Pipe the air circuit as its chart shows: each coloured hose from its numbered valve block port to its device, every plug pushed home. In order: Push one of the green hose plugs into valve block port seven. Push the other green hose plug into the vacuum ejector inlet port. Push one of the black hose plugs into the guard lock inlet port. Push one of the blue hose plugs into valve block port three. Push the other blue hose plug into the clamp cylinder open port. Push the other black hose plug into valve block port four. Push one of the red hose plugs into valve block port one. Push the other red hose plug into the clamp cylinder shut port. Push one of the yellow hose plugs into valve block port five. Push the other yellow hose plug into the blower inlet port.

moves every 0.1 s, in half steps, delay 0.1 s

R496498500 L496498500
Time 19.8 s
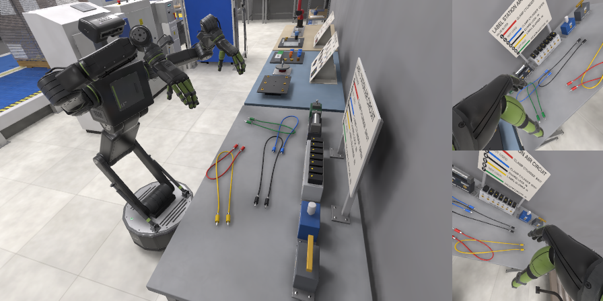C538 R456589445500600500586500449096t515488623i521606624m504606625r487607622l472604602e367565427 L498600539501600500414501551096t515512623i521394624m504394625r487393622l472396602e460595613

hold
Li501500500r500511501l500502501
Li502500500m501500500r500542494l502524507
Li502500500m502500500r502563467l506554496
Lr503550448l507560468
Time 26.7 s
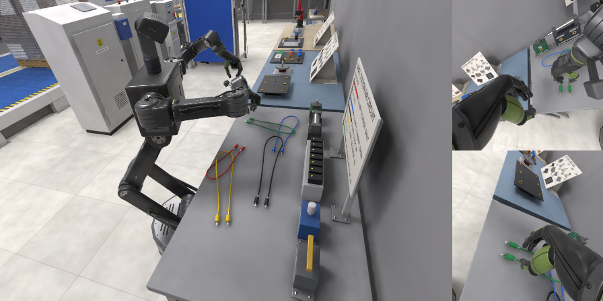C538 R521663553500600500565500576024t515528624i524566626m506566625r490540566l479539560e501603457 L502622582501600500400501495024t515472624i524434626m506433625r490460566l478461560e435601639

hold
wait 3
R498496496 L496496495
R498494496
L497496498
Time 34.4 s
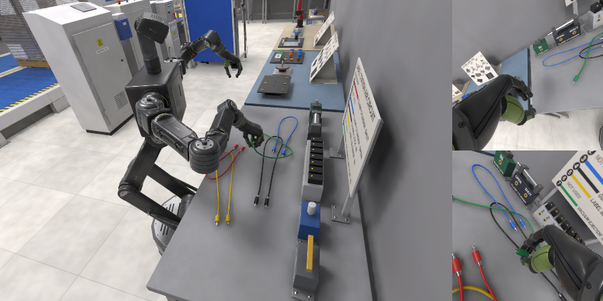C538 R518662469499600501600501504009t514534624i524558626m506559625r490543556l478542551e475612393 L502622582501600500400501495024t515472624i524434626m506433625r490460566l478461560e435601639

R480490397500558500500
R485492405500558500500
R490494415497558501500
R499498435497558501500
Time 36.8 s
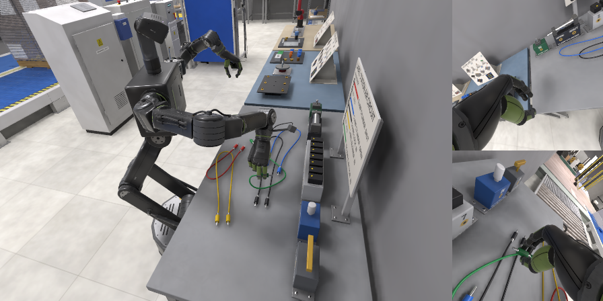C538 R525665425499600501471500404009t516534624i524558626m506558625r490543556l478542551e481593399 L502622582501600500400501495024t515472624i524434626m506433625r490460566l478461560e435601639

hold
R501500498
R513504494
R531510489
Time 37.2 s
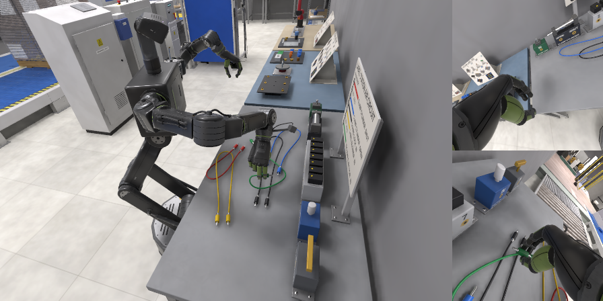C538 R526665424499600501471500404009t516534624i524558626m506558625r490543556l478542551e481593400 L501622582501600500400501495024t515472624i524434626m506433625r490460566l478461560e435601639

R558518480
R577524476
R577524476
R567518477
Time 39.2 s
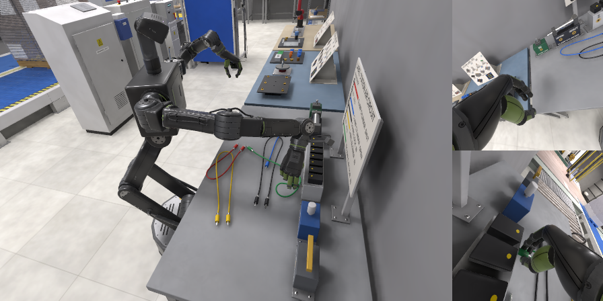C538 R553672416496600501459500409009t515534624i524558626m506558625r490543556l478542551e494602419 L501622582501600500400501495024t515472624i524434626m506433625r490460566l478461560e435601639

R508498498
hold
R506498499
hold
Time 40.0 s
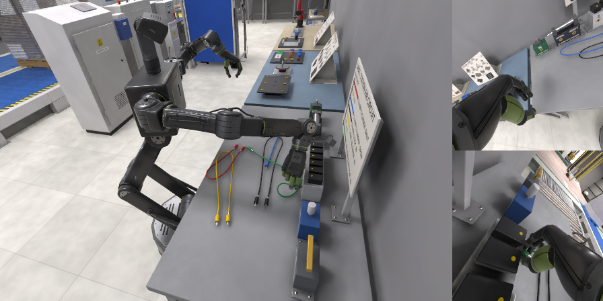C538 R555672416497600501458500409009t515534624i524558626m506558625r490543556l478542551e495603421 L501622582501600500400501495024t515472624i524434626m506433625r490460566l478461560e435601639

R520496499506500487500
R520496499511500486500i496474487
R523496498513498487500t507542475i495476488m500478487
R524496499511498490500
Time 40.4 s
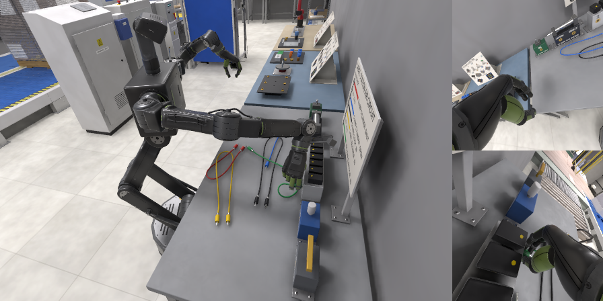C538 R556672415503600507457507410008t513536623i523559626m504559625r490543556l478542551e494603419 L501621582501600500400501495024t515472624i524434626m506433625r490460566l478461560e435601639

R525496502
R523496508491498499500
R524496511477498502500
R522496510472498503500
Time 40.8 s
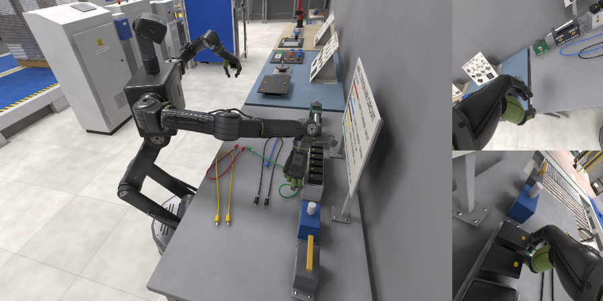C538 R557672415502600502457502410008t513538623i524561626m505561626r490543556l478542551e496604423 L500621581501600500400501495024t515472624i524434626m506433625r490460566l478461560e435601639

R521496504475496503500
R518496497492496497500t508538477
R517496492507496493500
R515496491
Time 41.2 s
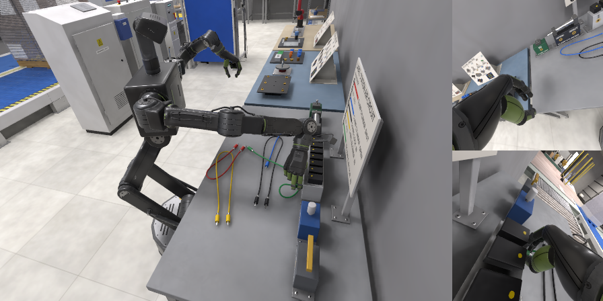C538 R557672415499600494457494410008t513538622i524561626m505561626r490543556l478542551e497606427 L501622582501600500400501495024t515472624i524434626m506433625r490460566l478461560e435601639

R516496494503498492500
hold
R518496495500498496500
hold
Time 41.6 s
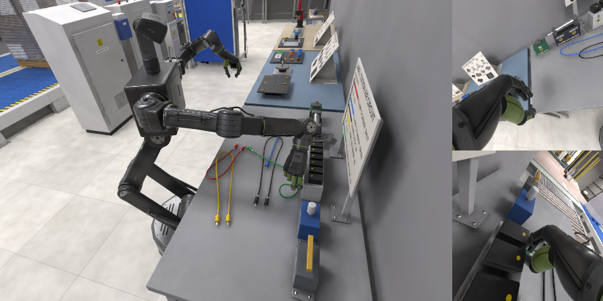C538 R557672415501600496457497410008t513538623i524561626m505561626r490543556l478542551e496605424 L501621582501600500400501495024t515472624i524434626m506433625r490460566l478461560e435601639

hold
R508496495505498496500t506530485i496480492m500481491
R499496497507498497500t502511496i499493498m500493497
R497496498506498499500t499499500i500501500m499501500
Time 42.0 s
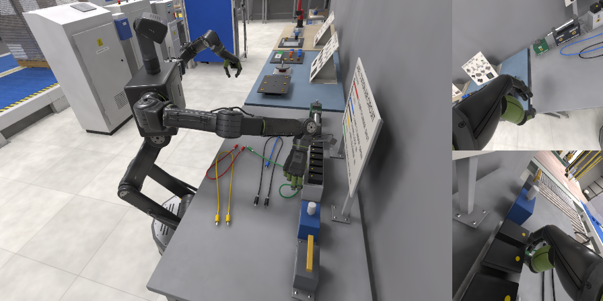C538 R557672415501600499457499410008t515537623i525561626m507561626r490543556l478542551e496604423 L501622582501600500400501495024t515472624i524434626m506433625r490460566l478461560e435601639

R496496500503498502500t499498500i500503500m499503500
R496490500502496501500t499496500i499505500m499505500
R493480500t500492500i499506499m500507499r500498504l500499501
R483464501500492500500t501492501i499504499r500499503l501498505
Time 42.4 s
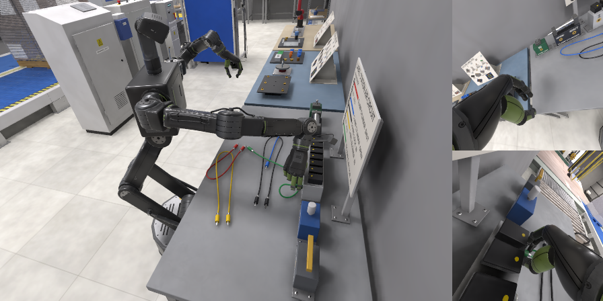C538 R557671415500600500459500409017t514534623i524565626m505565626r490543556l478542551e495603421 L502622582500600500400500495024t515472624i524434626m506433625r490460566l478461560e435601639

R471454508500486500500t501495501i500501500m501501500r500498507l500499504
R454450516500480500500i500499500m501498500r500500504l500499503
R437452528500472500500r500500504l500500502
R424464541500460500500r500500502
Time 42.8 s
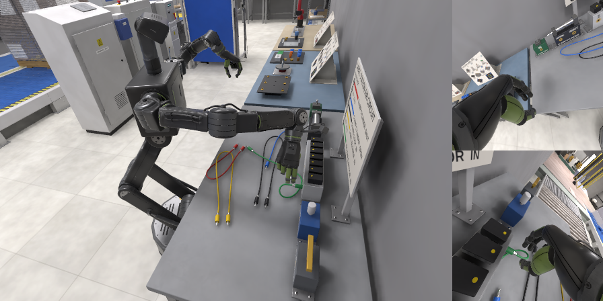C538 R549662418500600500471500404025t515527624i524567626m506567625r490541563l478540556e491595412 L502622582501600500400501495024t515472624i524434626m506433625r490460566l478461560e435601639

R419474553502450501500r500500502l500500502e458462451
R420480558502446501500
R426486557500448500500r500499501l500500502
R443490544500458500500r500499501
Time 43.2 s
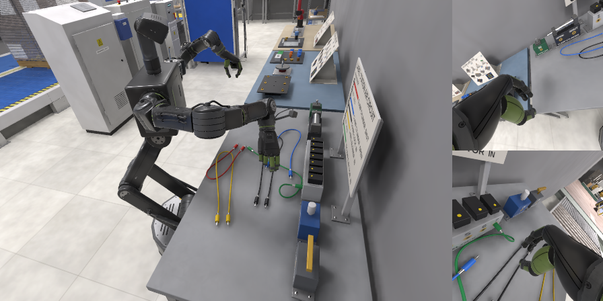C538 R532656430501600500508500400025t515527624i524567626m506567625r490541565l478540558e481587401 L501622582501600500400501495024t515472624i524434626m506433625r490460566l478461560e435602639

R463494528501472503500l501500501
R481496514501486503500
R493498503
hold
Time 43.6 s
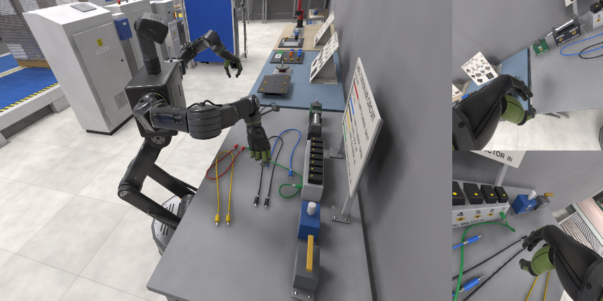C538 R525655435500600500525500403025t515527624i524567626m506567625r490540566l479540559e479586398 L502622582501600500400501495024t515472624i524434626m506433625r490460566l478461560e435602639

hold
R496500507500492500500
R496500517500482500500
R495502530500466500500
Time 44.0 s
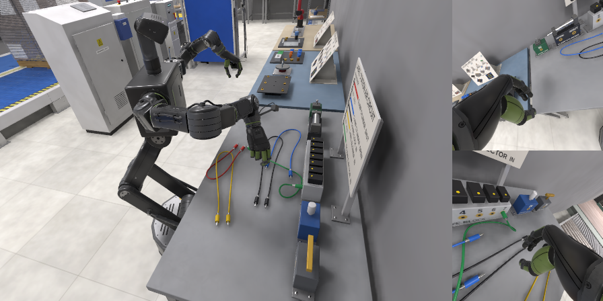C538 R525655436500600500529500404025t515527624i524567626m506567625r490540566l479540559e478586398 L502622582501600500400501495024t515472624i524434626m506433625r490460566l478461560e435602639

R494504543500454500500
R492504550501446498500
R493504552501442498500
R493504552500442500500
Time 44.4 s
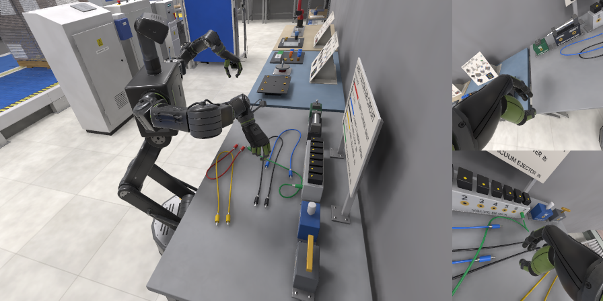C538 R523657446500600500561500421025t515527624i524567626m506567625r490540566l479540559e479585399 L502622582501600500400501495024t515472624i524434626m506433625r490460566l478461560e435602639

R493504552502442501500
R492504554502442501500e498496499
R492504554501442498500e498494499
R492504554501440498500
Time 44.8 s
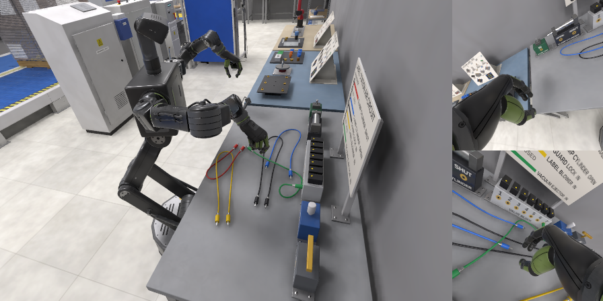C538 R522658458499600500589501455025t515527624i524567626m506567625r490540566l479540559e479585399 L502622582501600500400501495024t515472624i524434626m506433625r490460566l478461560e435602639

R493506552502442501500
R493506552502442501500
R493506552501440498500
R493504552501440498500
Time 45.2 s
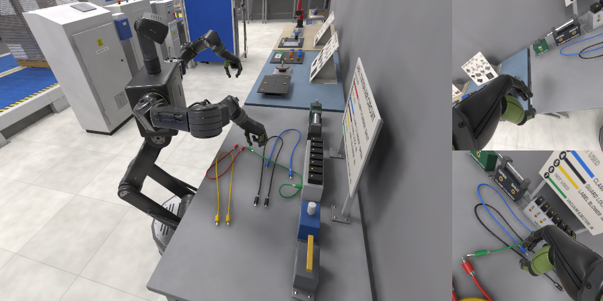C538 R520659471499600500600501498025t515527624i524567626m506567625r490540566l479540559e479585399 L502622582501600500400501495024t515472624i524434626m506433625r490460566l478461560e435602639

R491504551503442499500e502496504
R492504554502442501500
R493504552502444501500
R494510543503452499500
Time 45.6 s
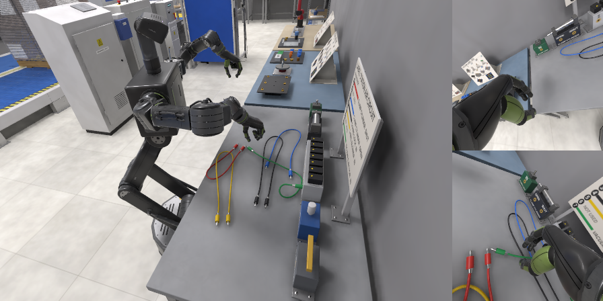C538 R518661484499600500588501547025t515527624i524567626m506567625r490540566l479540559e481585402 L502622582501600500400501495024t515472624i524434626m506433625r490460566l478461560e435601639

R496514533501462498500
R495514518500476500500
R496512509502488501500
R497506501
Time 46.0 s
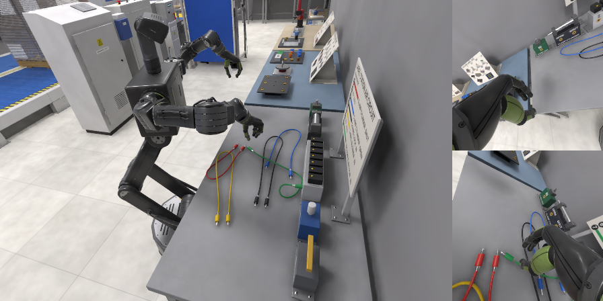C538 R518664489499600500577501563025t515527624i524567626m506567625r490540566l479540559e483586404 L502622582501600500400501495024t515472624i524434626m506433625r490460566l478461560e435601639

hold
hold
R498498499
hold
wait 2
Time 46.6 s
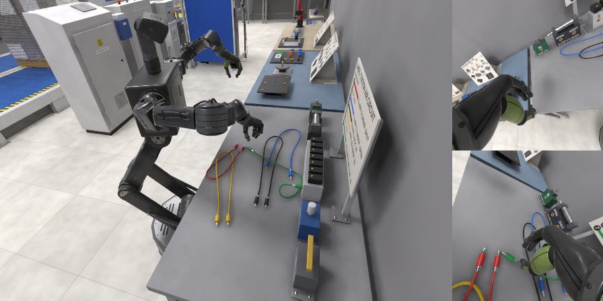C538 R518664489499600501577500563025t515527624i524567626m506567625r490540566l479540559e483587404 L502622582501600500400501495024t515472624i524434626m506433625r490460566l478461560e435601639

R497508498500502500500
R496520500500504500500
R496534500500508500500
R496546500500510500500
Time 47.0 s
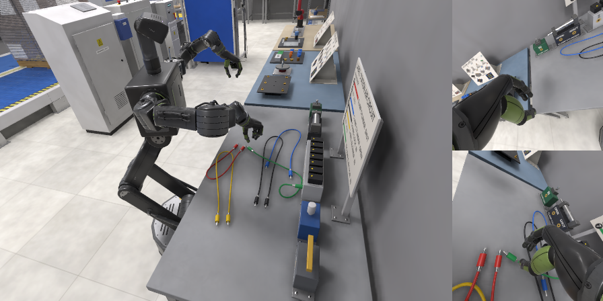C538 R517668489499600501579501562025t515527624i524567626m506567625r490540566l479540559e484588404 L502622582501600500400501495024t515472624i524434626m506433625r490460566l478461560e435601639

R494552501500508500500
R496548500
R496538500500502500500
R497528498
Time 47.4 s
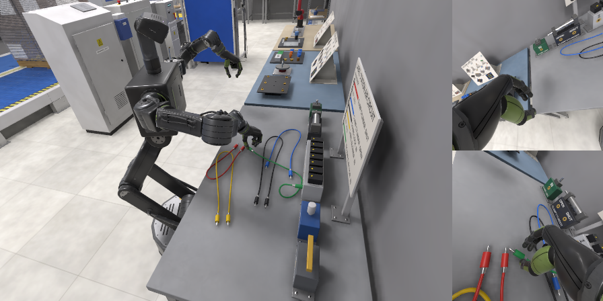C538 R517678490498600501581501558025t515527624i524567626m506567625r490540566l479540559e486597405 L502622582501600500400501495024t515472624i524434626m506433625r490460566l478461560e435601639

R497518498
R498510496
R499502497
hold
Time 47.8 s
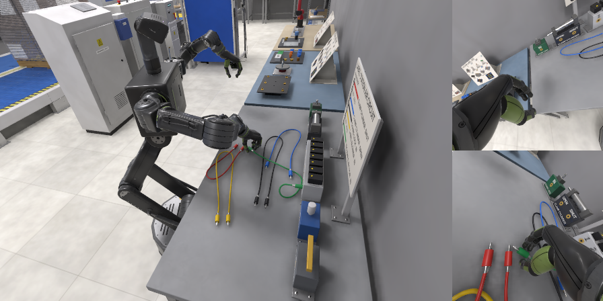C538 R517682490498600501582501558025t515527624i524567626m506567625r490540566l479540559e487601406 L502622582501600500400501495024t515472624i524434626m506433625r490460566l478461560e435601639

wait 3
Rt500504500i500494500m500495500
R498500499
Rt500504500i500494500m500495500
Rt500504500i500494500m500495500
Rt500504500i500494500m500495500
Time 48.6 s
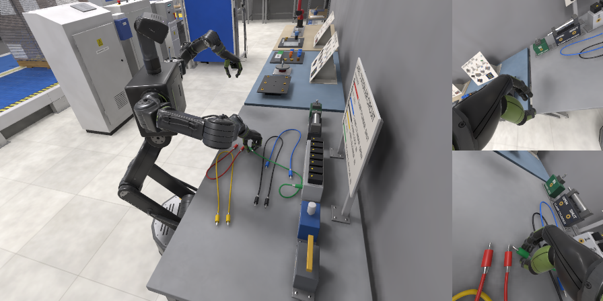C538 R517682490498600501582501558016t515531624i524561626m506562625r490540566l479540559e487601406 L502622582501600500400501495024t515472624i524434626m506433625r490460566l478461560e435601639

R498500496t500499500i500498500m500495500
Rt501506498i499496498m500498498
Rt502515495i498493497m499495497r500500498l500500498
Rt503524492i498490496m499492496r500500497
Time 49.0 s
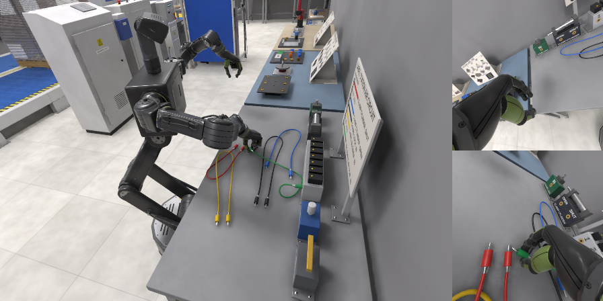C538 R517682490498600501582501558013t515530625i524558626m506558626r490540566l479540559e487601406 L502622582501600500400501495024t515472624i524434626m506433625r490460566l478461560e435601639

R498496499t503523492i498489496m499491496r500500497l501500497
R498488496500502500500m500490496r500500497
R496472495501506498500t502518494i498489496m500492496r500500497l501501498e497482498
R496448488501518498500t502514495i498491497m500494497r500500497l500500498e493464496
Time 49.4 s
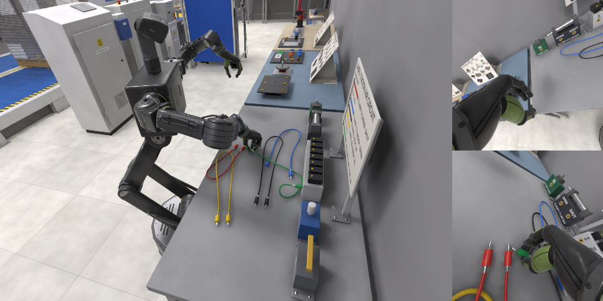C538 R517682489498600501582501557010t515534624i524558626m506558625r490540562l479540556e487600405 L502622582501600500400501495024t515472624i524434626m506433625r490460566l478461560e435601639

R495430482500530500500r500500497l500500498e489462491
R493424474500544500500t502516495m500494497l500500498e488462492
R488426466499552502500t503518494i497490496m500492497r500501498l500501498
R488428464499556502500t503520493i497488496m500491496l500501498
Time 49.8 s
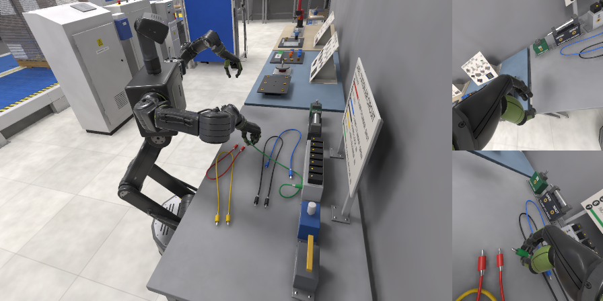C538 R516667485499600501594501533010t514534624i524558626m506558625r491540559l479540553e484591403 L501622582501600500400501495024t515472624i524434626m506433625r490460566l478461560e435602639

R488430464499560502500t504521492i497488495r499501498
R489432465499560502500l500501499
R489434465497560501500m499490495r500501499l500501499
R488432464497560501500
